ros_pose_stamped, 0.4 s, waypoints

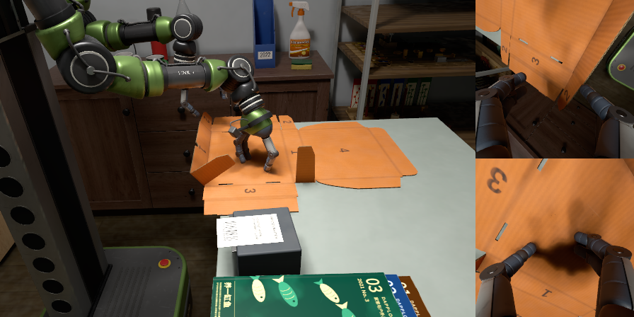R 510 -50 19, -2 1 -100, -72 69 2, 58, tips 0 -38 145, 12 38 146, -12 38 147. L 372 178 95, 45 11 -89, -84 -29 -46, 83, tips 0 49 145, 12 -51 147, -12 -51 147. Base. Camera 488 -889 526, -3 86 -51, 100 1 -4
right_pose: {position: {x: 0.5097, y: -0.0499, z: 0.0195}, orientation: {x: 0.393, y: -0.920, z: -0.008, w: 0.006}}
right_gripper: {position: 0.0581}
right_thumb: {thumb_x: 0.0000, thumb_y: -0.0375, thumb_z: 0.1449}
right_index: {index_x: 0.0115, index_y: 0.0377, index_z: 0.1464}
right_middle: {middle_x: -0.0115, middle_y: 0.0376, middle_z: 0.1466}
left_pose: {position: {x: 0.3721, y: 0.1780, z: 0.0946}, orientation: {x: -0.788, y: 0.567, z: -0.157, w: 0.180}}
left_gripper: {position: 0.0833}
left_thumb: {thumb_x: 0.0000, thumb_y: 0.0490, thumb_z: 0.1454}
left_index: {index_x: 0.0115, index_y: -0.0513, index_z: 0.1466}
left_middle: {middle_x: -0.0115, middle_y: -0.0514, middle_z: 0.1467}
base: {forward: 0.0000, left: 0.0000, turn_left: 0.000}

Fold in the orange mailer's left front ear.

right_pose: {position: {x: 0.5068, y: -0.0495, z: 0.0052}, orientation: {x: 0.394, y: -0.919, z: -0.016, w: 0.009}}
right_gripper: {position: 0.0600}
right_thumb: {thumb_x: 0.0000, thumb_y: -0.0391, thumb_z: 0.1457}
right_index: {index_x: 0.0115, index_y: 0.0377, index_z: 0.1465}
right_middle: {middle_x: -0.0115, middle_y: 0.0380, middle_z: 0.1466}
left_pose: {position: {x: 0.3414, y: 0.2103, z: 0.0892}, orientation: {x: -0.620, y: 0.731, z: -0.191, w: 0.211}}
left_gripper: {position: 0.0682}
left_thumb: {thumb_x: 0.0000, thumb_y: 0.0411, thumb_z: 0.1454}
left_index: {index_x: 0.0115, index_y: -0.0435, index_z: 0.1466}
left_middle: {middle_x: -0.0115, middle_y: -0.0409, middle_z: 0.1467}
base: {forward: 0.0001, left: 0.0000, turn_left: 0.000}
